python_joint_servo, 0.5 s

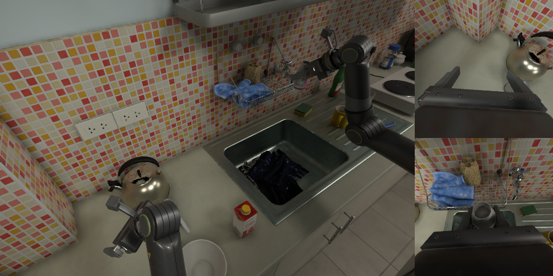R joints 81 21 82 19 -112 13, 712 -208 371, 76 4 -65, 5 -100 0, 44. L joints 40 62 97 35 -100 40, 599 552 194, 57 41 -71, 59 -81 0, 110. Torso joints 633. Camera 227 488 759, 65 -37 -66, -53 -84 -5
right.servo_j([1.413, 0.365, 1.435, 0.323, -1.949, 0.229])
right.gripper.move(0.044)
left.servo_j([0.701, 1.078, 1.698, 0.607, -1.743, 0.691])
left.gripper.move(0.110)
torso.move(0.633)

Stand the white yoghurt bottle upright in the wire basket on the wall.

right.servo_j([1.425, 0.370, 1.417, 0.309, -1.945, 0.229])
right.gripper.move(0.041)
